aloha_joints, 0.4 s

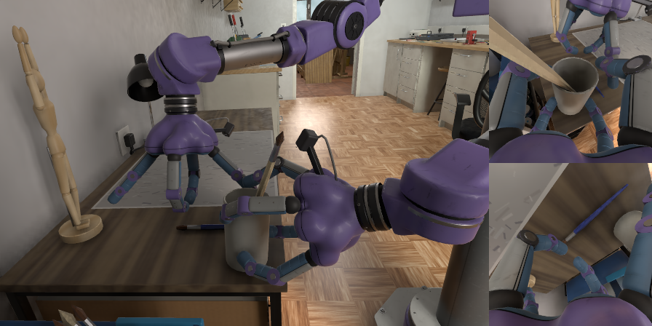R joints 51 11 36 45 -95 -26, 781 -359 53, 16 13 -98, 69 69 21, 23, tips 0 -21 163, 145 0 158, 0 21 163, -146 0 157. L joints 50 -18 15 84 -54 47, 754 -203 74, 34 -86 -37, -56 -50 66, 105, tips 0 73 179, 51 0 178, 2 -51 178, -55 2 179. Camera 1024 119 361, -59 -71 -39, -75 66 -6
[0.872, -0.306, 0.253, 1.460, -0.936, 0.821, 0.54, 0.000, 0.073, 0.179, 0.051, 0.000, 0.178, 0.002, -0.051, 0.178, -0.055, 0.002, 0.179, 0.893, 0.191, 0.628, 0.777, -1.662, -0.451, 0.12, 0.000, -0.021, 0.163, 0.145, 0.000, 0.158, 0.000, 0.021, 0.163, -0.146, 0.000, 0.157]

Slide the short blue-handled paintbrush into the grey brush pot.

[0.871, -0.306, 0.255, 1.460, -0.937, 0.822, 0.52, 0.000, 0.073, 0.179, 0.049, 0.000, 0.177, 0.000, -0.048, 0.178, -0.049, 0.000, 0.178, 0.941, 0.181, 0.443, 0.701, -1.483, -0.557, 0.11, 0.000, -0.021, 0.163, 0.146, 0.000, 0.158, 0.000, 0.020, 0.163, -0.146, 0.000, 0.157]
